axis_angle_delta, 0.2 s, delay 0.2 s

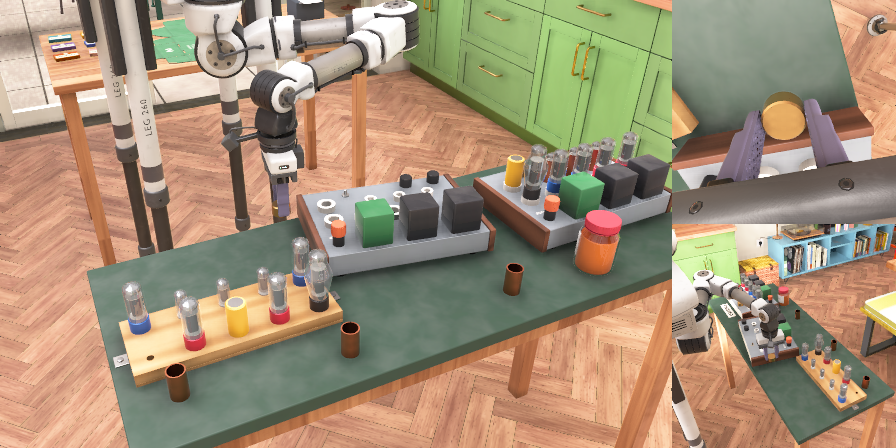R 534 -25 90, 0 0 -100, -96 27 0, 35. Base. Camera 1504 -473 729, -73 42 -54, 51 86 -1

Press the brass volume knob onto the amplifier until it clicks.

position: -0.9 9.7 1.7; rotation: 0.98 0.18 -0.01 0.2; gripper: 0.0
base: 0.0 0.0 0.0
